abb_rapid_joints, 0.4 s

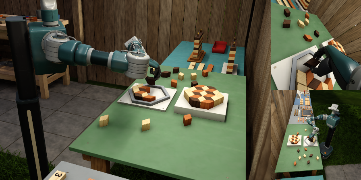R joints 82 35 -88 111 46 -88 88, 552 -44 91, 0 0 -100, 98 -20 0, 30, tips 15 24 125, 24 68 125, 6 69 125, -10 42 56, -22 42 51. Torso joints 680. Base. Camera -20 -1319 650, 32 85 -41, 94 -35 1
MoveAbsJ [81.8,34.8,-87.9,111.0,45.8,-88.4,88.0], vmax, fine, tool0;
g_MoveTo 29.9;
Set_thumb [15.2,23.8,124.6];
Set_index [24.1,68.2,125.4];
Set_middle [6.5,69.2,124.9];
Set_ring [-10.1,42.4,56.1];
Set_little [-21.8,42.1,51.0];
Set_torso [680.3];
Set_base [0.0,0.0,0.0];

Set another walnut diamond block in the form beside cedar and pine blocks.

MoveAbsJ [81.4,33.8,-88.0,110.4,45.2,-88.3,88.4], vmax, fine, tool0;
g_MoveTo 15.1;
Set_thumb [16.2,35.3,122.3];
Set_index [23.5,61.8,124.5];
Set_middle [6.3,64.9,123.8];
Set_ring [-10.5,41.9,56.6];
Set_little [-21.3,41.6,51.3];
